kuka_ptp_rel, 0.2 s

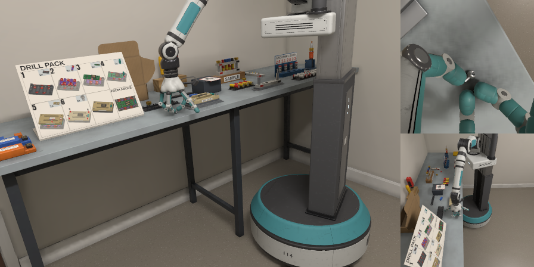R joints -52 67 75 0 37 -18, 442 488 831, 0 0 -100, 35 94 0, 16, tips 0 -16 132, 113 -37 129, 9 12 132, -10 13 133, -113 -37 129. Torso joints 815. Base. Camera -376 1472 1183, 54 -77 -34, -83 -55 -8

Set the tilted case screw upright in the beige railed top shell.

PTP_REL {A1 0.08, A2 0.64, A3 -0.28, A4 0.31, A5 -0.51, A6 0.52}
GRIP(15.8)
